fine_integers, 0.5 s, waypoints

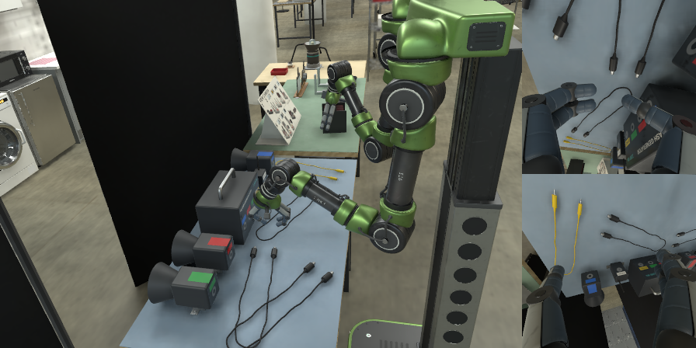R 361 -470 288, 24 27 -93, -8 96 26, 126, tips 0 -75 146, 12 74 147, -12 74 147. L 485 68 153, -1 -19 -98, 99 12 -3, 32, tips 0 25 129, 12 -24 130, -12 -24 130. Base. Camera 165 1146 983, 26 -83 -49, -96 -24 -10
36080,-47011,28826,-729,28618,3936,12610,0,-7485,14559,1152,7367,14673,-1152,7368,14672,48496,6791,15288,19967,22520,-2305,3165,0,2488,12920,1152,-2387,13039,-1152,-2387,13039,0,0,0

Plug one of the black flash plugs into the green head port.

36041,-46995,28783,-726,28616,3943,12610,0,-7483,14560,1151,7360,14675,-1152,7360,14675,49082,6063,3380,19986,22537,-2309,3200,0,2538,12902,1151,-2415,13050,-1152,-2416,13050,13,1,1
